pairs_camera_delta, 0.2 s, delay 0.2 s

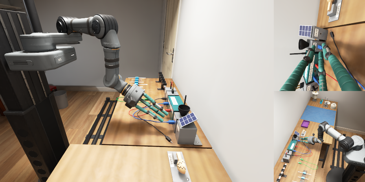R 123 119 623, 81 58 -5, -53 70 -48, 29. Base. Camera 457, -1 -91 -42

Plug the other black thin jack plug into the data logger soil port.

position x=-8 y=+0 z=+0 rotation rx=+0.6 ry=+15.0 rz=+7.9 | base forward=+0 left=+0 turn_left=+0.0
